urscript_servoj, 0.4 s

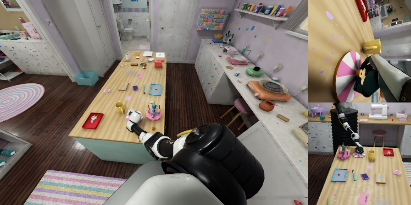R joints 25 3 42 -32 -22 -6, 587 -320 22, 19 -54 -82, 95 32 0, 11, tips 17 29 106, 17 65 107, 6 45 63, -10 42 56, -22 41 52. Torso joints 458. Base. Head -44 47. Camera 48 -57 804, 50 -47 -73, -69 -72 0
servoj([0.4368, 0.0451, 0.7278, -0.5511, -0.3878, -0.1101])
rq_move(226)
set_thumb([0.017, 0.029, 0.106])
set_index([0.017, 0.065, 0.107])
set_middle([0.006, 0.045, 0.063])
set_ring([-0.010, 0.042, 0.056])
set_little([-0.022, 0.041, 0.052])
set_torso([0.458])
set_base([0.000, 0.000, 0.0000])
set_head([-0.7616, 0.8125])

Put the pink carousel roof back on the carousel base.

servoj([0.3726, 0.0426, 1.0166, -0.3695, -0.5939, -0.3155])
rq_move(255)
set_thumb([0.018, 0.038, 0.103])
set_index([0.019, 0.055, 0.103])
set_ring([-0.011, 0.042, 0.056])
set_little([-0.021, 0.041, 0.052])
set_base([0.000, 0.000, -0.0003])
